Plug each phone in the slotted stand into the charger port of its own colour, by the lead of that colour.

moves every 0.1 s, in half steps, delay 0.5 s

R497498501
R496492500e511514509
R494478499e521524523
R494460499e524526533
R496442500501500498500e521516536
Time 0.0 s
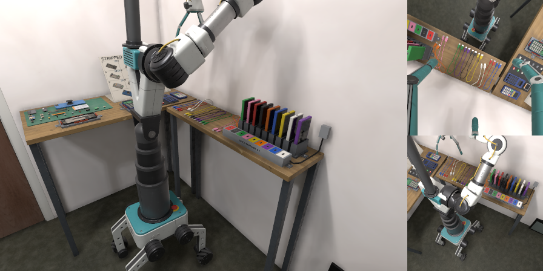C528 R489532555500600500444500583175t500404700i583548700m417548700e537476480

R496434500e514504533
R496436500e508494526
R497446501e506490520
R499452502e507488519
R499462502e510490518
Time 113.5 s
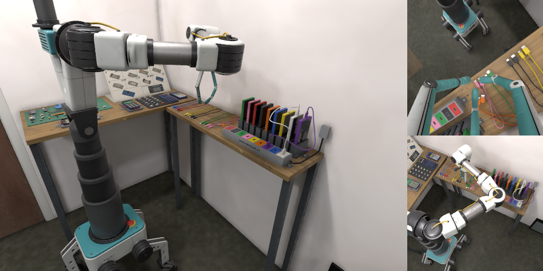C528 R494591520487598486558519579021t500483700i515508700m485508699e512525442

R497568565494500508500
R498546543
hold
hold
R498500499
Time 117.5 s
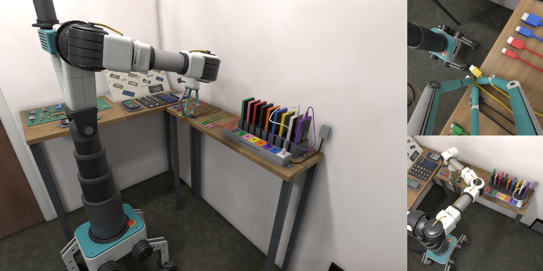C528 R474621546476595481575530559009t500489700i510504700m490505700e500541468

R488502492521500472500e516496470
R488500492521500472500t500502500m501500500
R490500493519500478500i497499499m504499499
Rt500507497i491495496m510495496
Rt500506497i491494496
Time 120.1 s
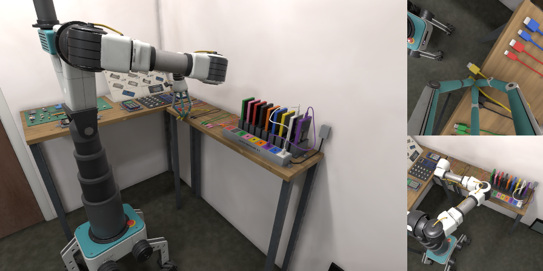C528 R471620543508600506578490561002t500491698i504504698m494503698e506540457

R490476493
hold
hold
hold
hold
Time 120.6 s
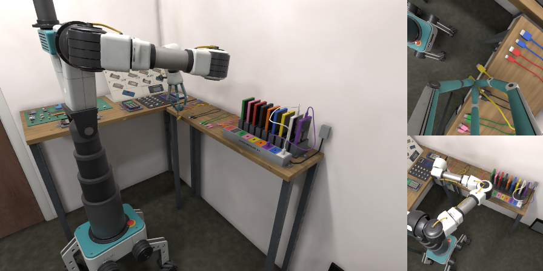C528 R466609539508599506578490561002t500491698i504504698m494503698e507535456

hold
hold
hold
hold
hold
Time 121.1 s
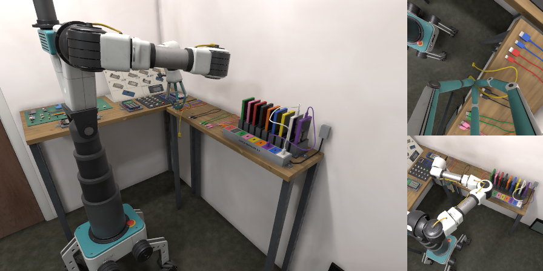C528 R466608539508600506578490561002t500491698i504504698m494503698e507535456

hold
hold
hold
hold
hold
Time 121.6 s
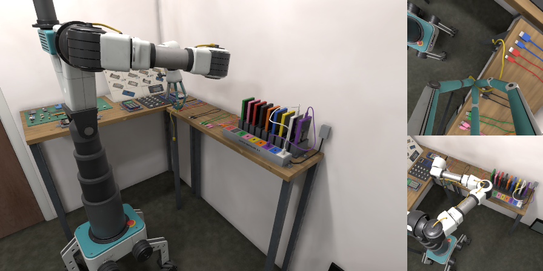C528 R466608539508600506578490561002t500491698i504504698m494503698e507535456

hold
hold
hold
hold
hold
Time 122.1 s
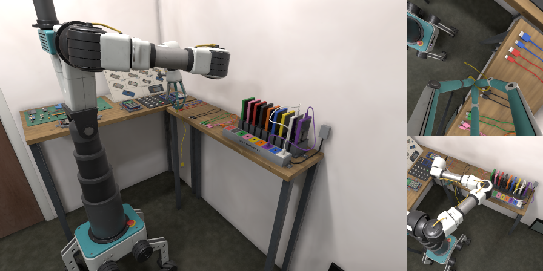C528 R466608539508600506578490561002t500491698i504504698m494503698e507535456

hold
hold
hold
hold
hold
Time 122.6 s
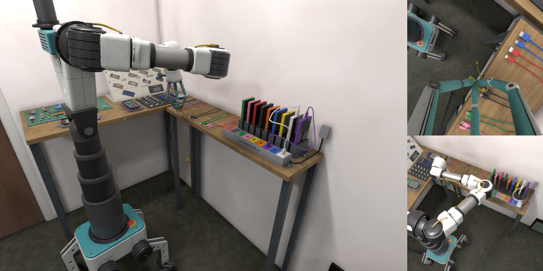C528 R466608539508600506578490561002t500491698i504504698m494503698e507535456

hold
hold
hold
hold
hold
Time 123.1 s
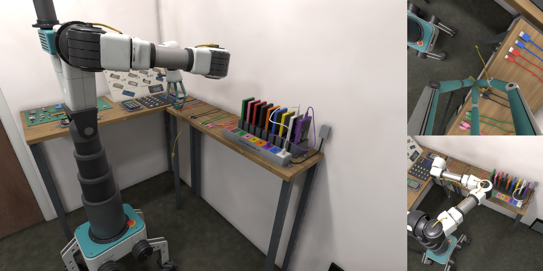C528 R466608539508600506578490561002t500491698i504504698m494503698e507535456

hold
hold
hold
hold
hold
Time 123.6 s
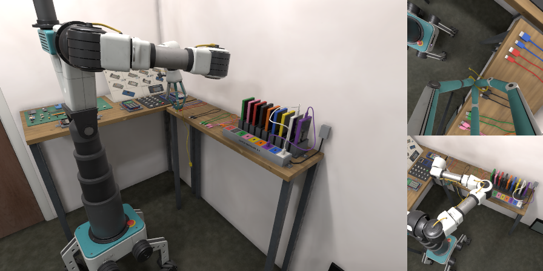C528 R466608539508600506578490561002t500491698i504504698m494503698e507535456

hold
hold
hold
hold
hold
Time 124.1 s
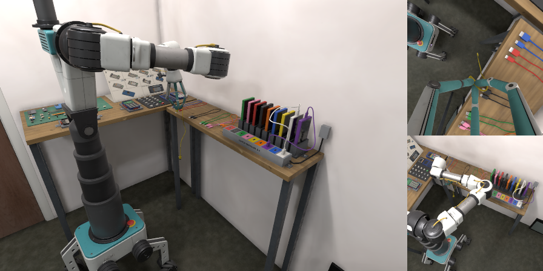C528 R466608539508600506578490561002t500491698i504504698m494503698e507535456

hold
hold
hold
hold
hold
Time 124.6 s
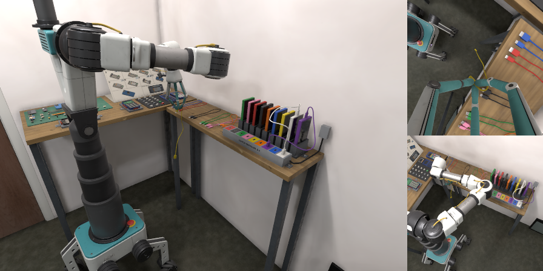C528 R466608539508600506578490561002t500491698i504504698m494503698e507535456

hold
hold
hold
hold
hold
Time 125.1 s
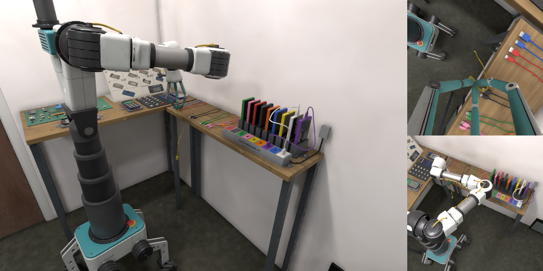C528 R466608539508600506578490561002t500491698i504504698m494503698e507535456

hold
hold
hold
hold
hold
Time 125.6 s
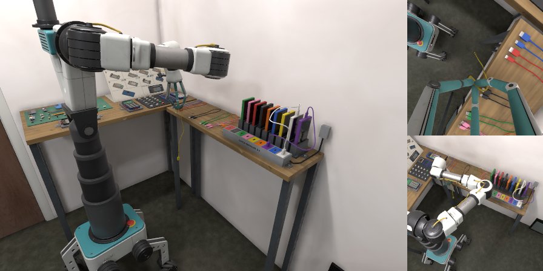C528 R466608539508600506578490561002t500491698i504504698m494503698e507535456

hold
hold
hold
hold
hold
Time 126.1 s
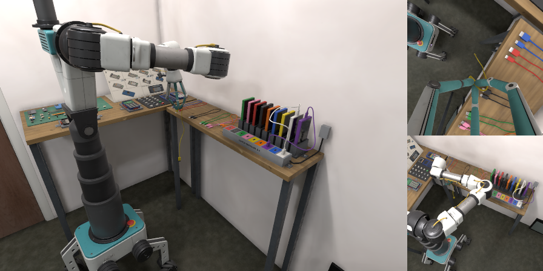C528 R466608539508600506578490561002t500491698i504504698m494503698e507535456

hold
hold
hold
hold
hold
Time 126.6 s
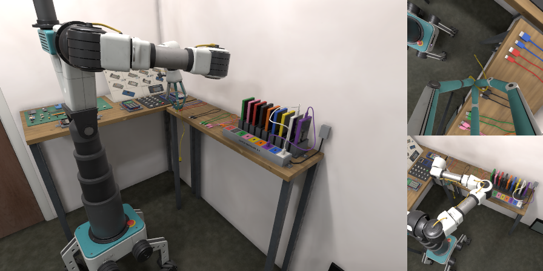C528 R466608539508600506578490561002t500491698i504504698m494503698e507535456

hold
hold
hold
hold
hold
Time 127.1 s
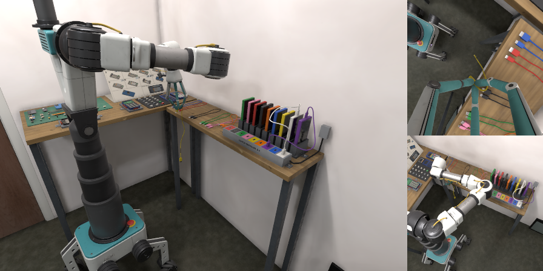C528 R466608539508600506578490561002t500491698i504504698m494503698e507535456

hold
hold
hold
hold
R496472476498506505500e509484480
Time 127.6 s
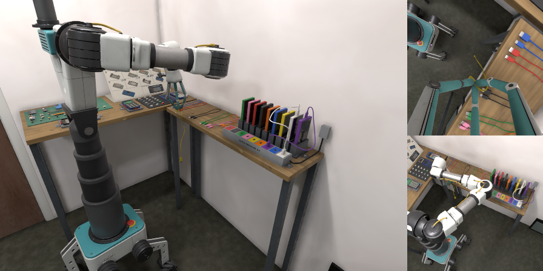C528 R466608539508600506578490561002t500491698i504504698m494503698e507535456

R496444450493514510500e520466461
R504416418491522516500
R517406396487528518500
R544414379489534515500
R569432369491538509500
R590448365494540504500
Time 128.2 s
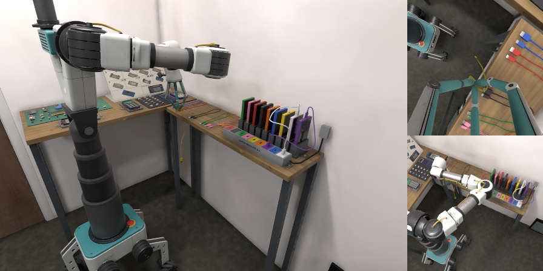C528 R465605536505600504580493559002t500491698i504504698m494503698e508533454

R601460366495540502500
R607464366496540500500e496474329
R609466367496538500500
R609464367496538498500
R606466368494538499500
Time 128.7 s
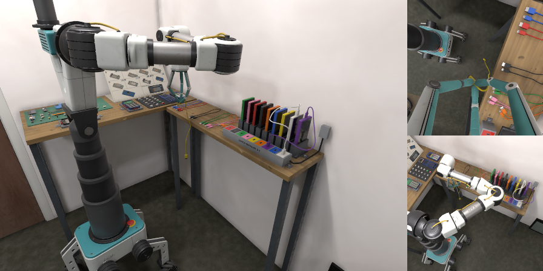C528 R475589511497600499592504538002t500491698i504504698m494503698e515525429

R608466369494540499500
R608466369496540500500
R609464367496540498500
R607466366496540498500
R609464367495540498500
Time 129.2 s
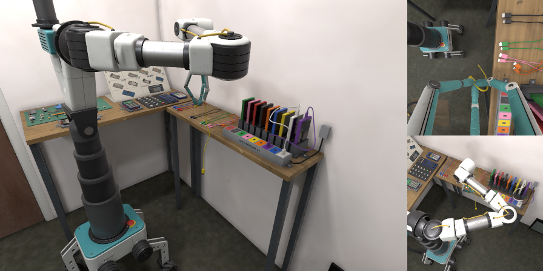C528 R498582483496600498599505511002t500491698i504504698m494503698e511520394

R611466372495540498500
R615468396493542492500
R616470428490544484500
R613476474484548468500e519496526
R606482518476550456500e538496561
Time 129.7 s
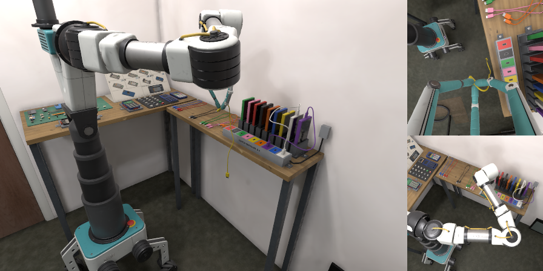C528 R521575455494600497598505482002t500491698i504504698m494503698e501518371

R599486552473550448500e554498595
R597490573472550446500e558502614
R592494582471542447500e555504626
R588500582471534452500e548494632
R581502579470524460500e540478635
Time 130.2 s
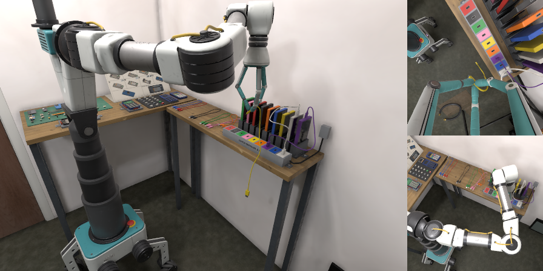C528 R546570441506599489587490451002t500491698i504504698m494503698e500518370

R578504575471516467500e530464632
R577506572469512471500e519458636
R574508569473510472500e511464635
R558518555477506478500e503482614
R538526537485504484500
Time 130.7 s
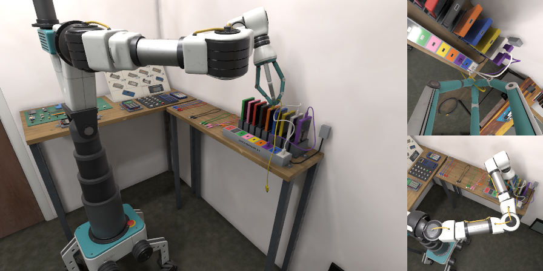C528 R568570454531588464560453436002t500491698i504504698m494503698e512516396

R519524517
hold
hold
R496498500501498498500
hold
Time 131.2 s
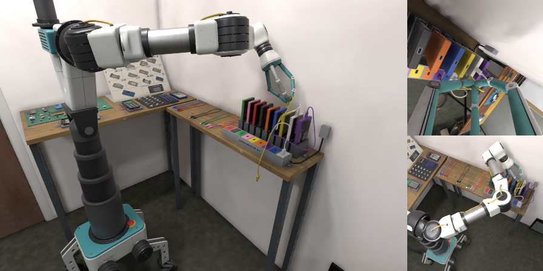C528 R583572466540574446546432443002t500491698i504504698m494503698e514510422

hold
hold
hold
hold
hold
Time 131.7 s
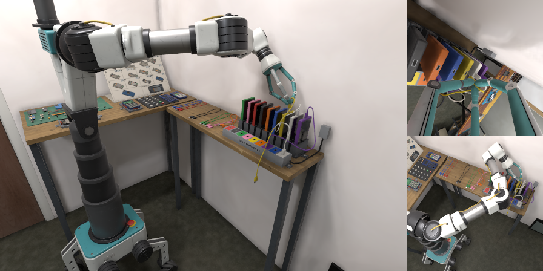C528 R584574467542572445545431443002t500491698i504504698m494503698e515511423

hold
R496502500498500499500
R496508498496500498500
R496512498
R498512499
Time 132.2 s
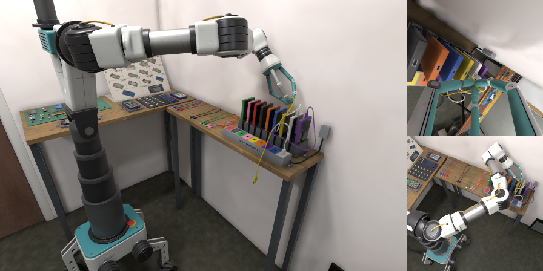C528 R584574467542572445545431443002t500491698i504504698m494503698e515511423

R497510501
R497508501
hold
hold
hold
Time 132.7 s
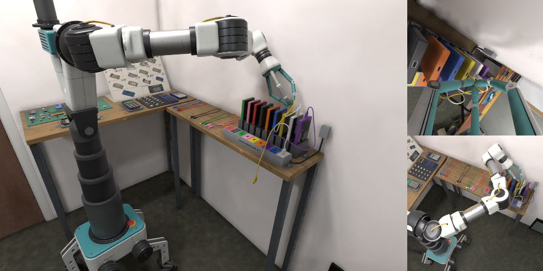C528 R584576467543571444544430444002t500491698i504504698m494503698e515512424

R497496501
R497492501
R497490501
hold
R497494501
R497500501
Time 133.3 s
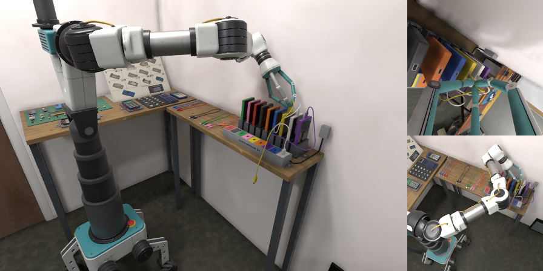C528 R584577467543571444544430444002t500491698i504504698m494504698e515513424

R497504501
R497504501
R496502500
R496502500
hold
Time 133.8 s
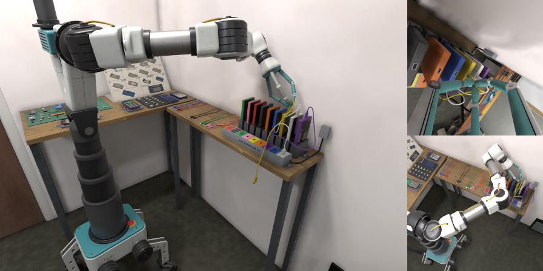C528 R584576467543571444544430444002t500491698i504504698m494504698e515513424

hold
hold
R497504501
R497508503
R497512503
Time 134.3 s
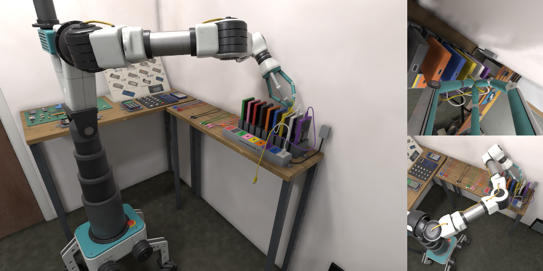C528 R584577467543571444544430444002t500492698i504504698m494504698e515513424

R496516505t500504499m507495497
R497518503t500503499
R497520503
hold
R497516501i495492498
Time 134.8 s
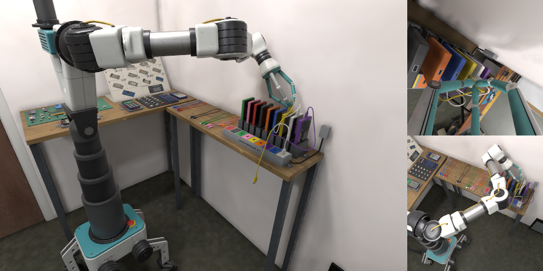C528 R584577467543571444544430444002t500492698i504505698m494505699e515514425

hold
hold
R499502497
R500496496
R501492494
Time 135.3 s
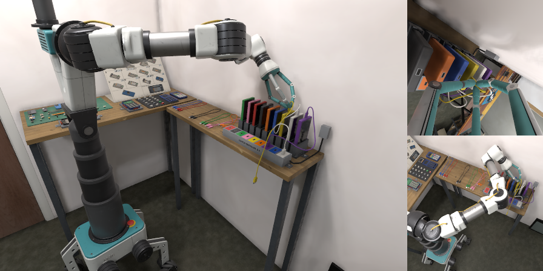C528 R584579468543571444544429444002t500494697i504507698m494507699e515515426

R501488494
hold
hold
R496492500
hold
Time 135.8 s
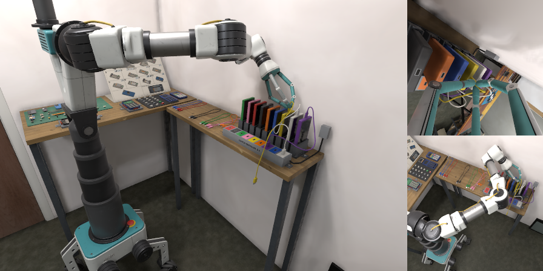C528 R585579468543571444544429444001t500493698i504505698m494505699e515514425

hold
hold
hold
Rt500503499i497497498m506497498
Rt500499500i502500499m500500499
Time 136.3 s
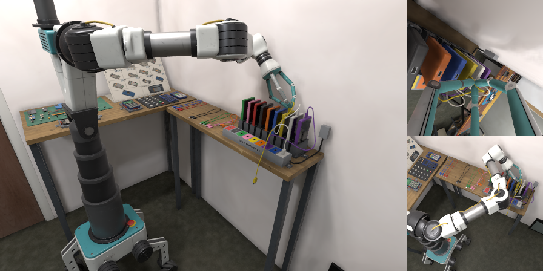C528 R585578467543571444544430444001t500492698i504503698m494503699e515514424

Rt500494501i508504501m494504500
Rt500493501i510505501m491505501
Rt500493501m492506501
Rt500497501m494506501
Rm495506501
Rm499502500
Rm502499500
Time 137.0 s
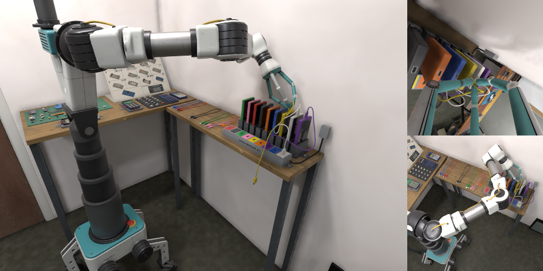C528 R585578467543571444544430444013t500486699i511506699m489504699e515514424

hold
hold
hold
hold
hold
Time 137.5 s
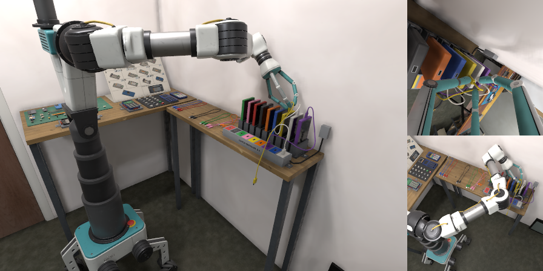C528 R585578467543571444544430444022t500483700i514508699m484510700e515514424

R495492502
R480470511t500496500i504503500m496502500e499482506
R464446521501498503500e497460503
R450430513508488512500i503502500e494442469
R443430496516474523500e493444424
R443442470525460538500
R445452453531452547500
R448462446533446552500
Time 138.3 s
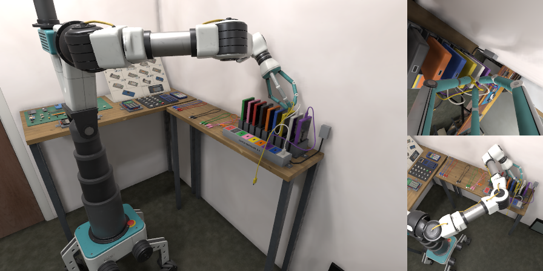C528 R584576468543571444545430444025t500481700i516510699m484510700e515511425

R449468444535444553500
R449476444533442552500
R447484443529440548500
R441502440518432539500
R437516436508424526500
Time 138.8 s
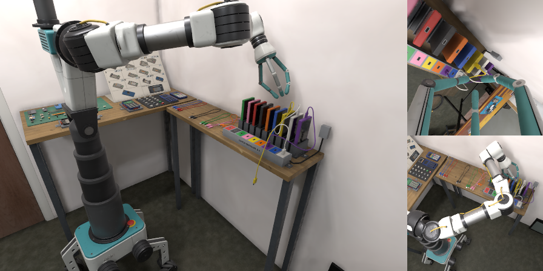C528 R572565466536586465570450449029t500479700i518511699m482511700e512503402

R431532434502418519500
R430542431500416515500
R431552434498416514500
R435556435499416513500
R440568438499418508500
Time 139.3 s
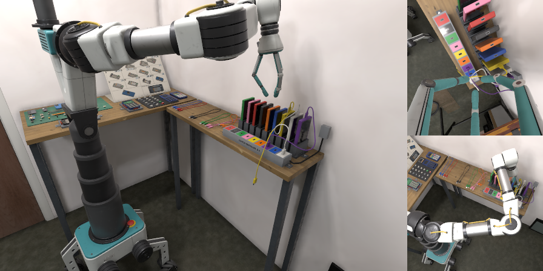C528 R560563456513599495597486481029t500479700i518511699m482511700e505507379

R448586441500420500500
R458616448505426485500
R470644455511434470500
R478662461517438462500
R484664467518442460500
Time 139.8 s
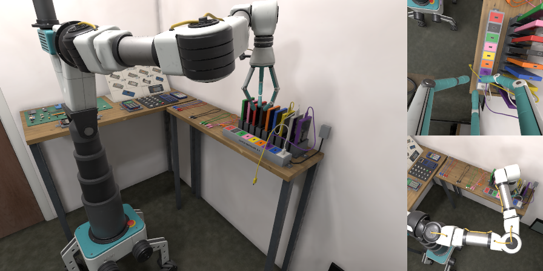C528 R546573442505600500591496540029t500479700i518511699m482511700e495515362

R486644472517450464500
R490618478513460471500
R491574487509474480500
hold
hold
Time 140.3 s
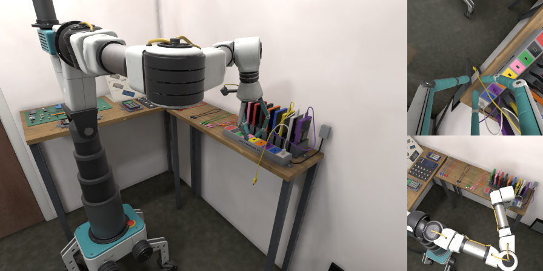C528 R541601433518598510559481578029t500479700i518511699m482511700e479521345

R497500501
hold
R498498499500500500500
hold
hold
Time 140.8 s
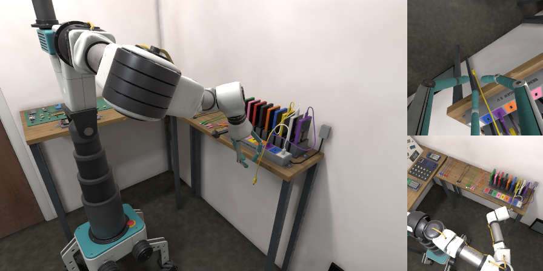C528 R540620430530593523536467587029t500479700i518511699m482511700e472521341

R499504502493478490500
R503512503484454482500
R503518503478436475500
R505520504476430471500
R505520502476430471500
R505520504476430471500
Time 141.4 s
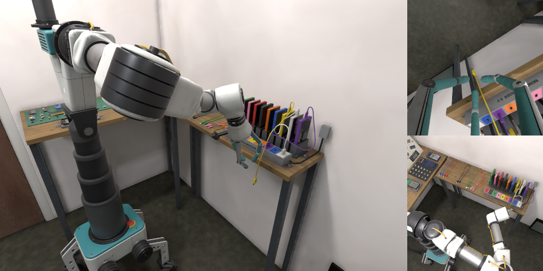C528 R540620430530593523533467588029t500479700i518511699m482511700e472521341

R505520504476430471500
R503520503476430471500
R504520502476430471500
R505520502476430471500e503504499
R505520502476430471500
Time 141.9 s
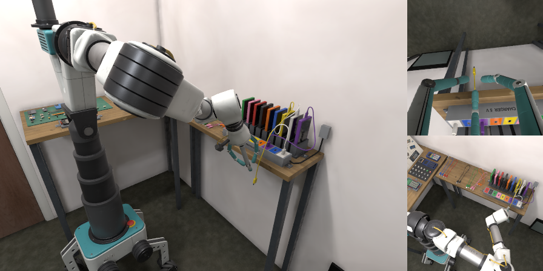C528 R543625431537590524483482597029t500479700i518511699m482511700e474520342

R505520502476430471500
R506520501476430471500
R506518501477432474500
R504512502484452482500
R499504502492474490500
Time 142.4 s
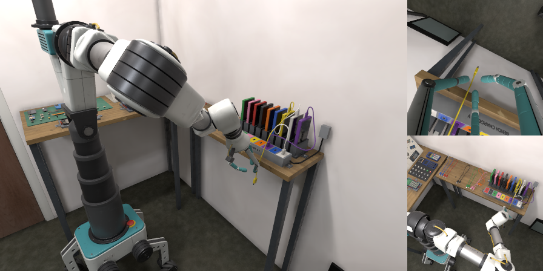C528 R544629432542587528436506577029t500479700i518511699m482511700e475521342

R497500501
hold
hold
hold
hold
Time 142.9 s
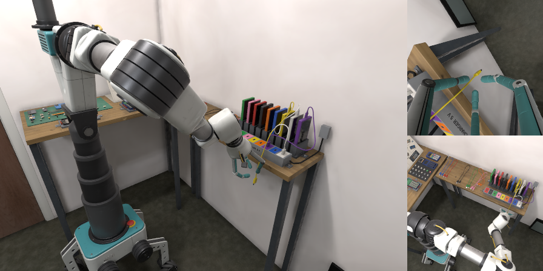C528 R546633432543584533414527543029t500479700i518511699m482511700e476520343

R508512506
R518528513
R525540518
R524542520
R519538517
R514530513
R508518510
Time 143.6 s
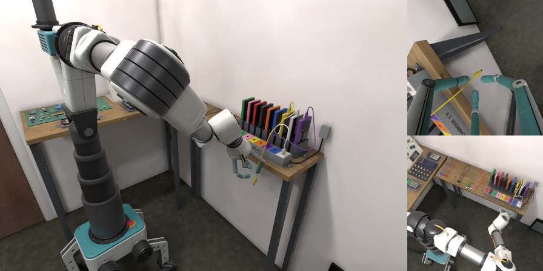C528 R547634432543584533414527542029t500479700i518511699m482511700e478521344

hold
R499500502
hold
hold
hold
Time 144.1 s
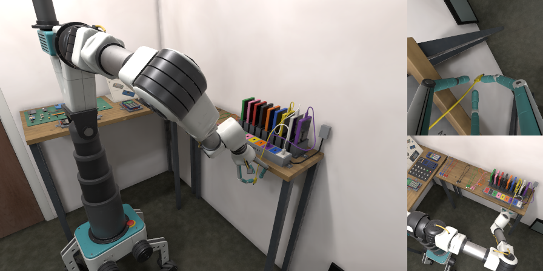C528 R552642436543584533414527542029t500479700i518511699m482511700e484525350

hold
R500496500
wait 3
Rt500504500i498499500m503498500
Rt500506500i496498500m505497500
Rt500506500
Rt500506500i496498500m505497500
Rt500506500i496498500m505497500
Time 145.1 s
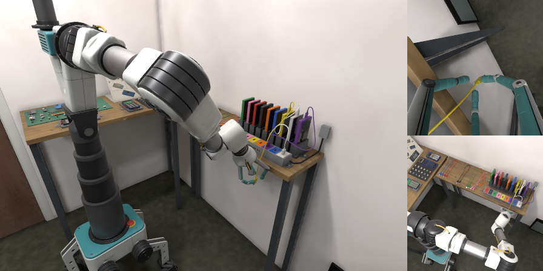C528 R552643436543584533414527542029t500479700i518511699m482511700e484525350

Rt500506500i496497500m505497500
Rt500506500i496497500m505497500
Rt500506500i496497500m505497500
Rt500506500i496498500m505497500
Rt500507499i501500500m505497499
